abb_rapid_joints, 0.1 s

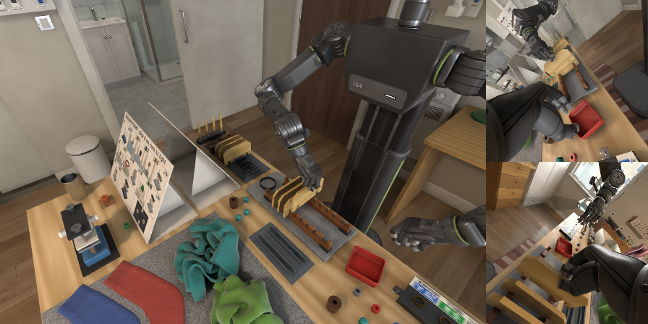R joints 49 26 -67 100 73 -64 -29, 406 38 154, 0 4 -100, -1 100 4, 3, tips 13 30 105, 21 45 106, 5 46 106, -8 36 47, -18 35 43. L joints 94 81 -122 105 124 -47 -77, 375 330 160, 1 0 -100, -21 98 0, 24, tips 13 -21 104, 20 -58 106, 5 -57 105, -8 -34 55, -18 -32 50. Torso joints 817. Base. Camera 907 366 734, -45 -62 -65, -80 60 -2
T_ROB_R: MoveAbsJ [48.7,25.6,-66.7,100.1,73.4,-63.6,-29.0], vmax, fine, tool0;
T_ROB_R: g_MoveTo 3.0;
T_ROB_R: Set_thumb [12.7,30.1,104.6];
T_ROB_R: Set_index [20.7,45.3,105.7];
T_ROB_R: Set_middle [5.1,46.0,105.7];
T_ROB_R: Set_ring [-8.1,35.6,46.8];
T_ROB_R: Set_little [-18.5,35.3,42.8];
T_ROB_L: MoveAbsJ [94.1,81.1,-121.9,105.1,123.6,-46.9,-76.6], vmax, fine, tool0;
T_ROB_L: g_MoveTo 24.1;
T_ROB_L: Set_thumb [12.7,-20.9,103.9];
T_ROB_L: Set_index [19.6,-57.8,105.5];
T_ROB_L: Set_middle [5.4,-57.4,105.1];
T_ROB_L: Set_ring [-8.0,-33.8,55.1];
T_ROB_L: Set_little [-17.6,-32.4,50.1];
Set_torso [817.0];
Set_base [0.0,0.0,0.0];

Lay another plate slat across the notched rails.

T_ROB_R: MoveAbsJ [46.8,25.2,-67.5,98.2,72.3,-61.2,-31.1], vmax, fine, tool0;
T_ROB_R: g_MoveTo 0.0;
T_ROB_R: Set_thumb [14.7,46.5,97.8];
T_ROB_R: Set_index [18.1,36.7,101.9];
T_ROB_R: Set_middle [4.5,38.3,101.5];
T_ROB_R: Set_ring [-8.2,35.3,47.0];
T_ROB_R: Set_little [-18.2,35.4,42.9];
T_ROB_L: MoveAbsJ [94.0,81.0,-121.9,105.0,123.7,-46.9,-76.7], vmax, fine, tool0;
T_ROB_L: g_MoveTo 24.5;
T_ROB_L: Set_thumb [12.6,-20.7,104.0];
T_ROB_L: Set_middle [5.4,-57.3,105.1];
T_ROB_L: Set_little [-17.4,-32.3,50.1];
Set_base [-0.1,-0.1,0.0];
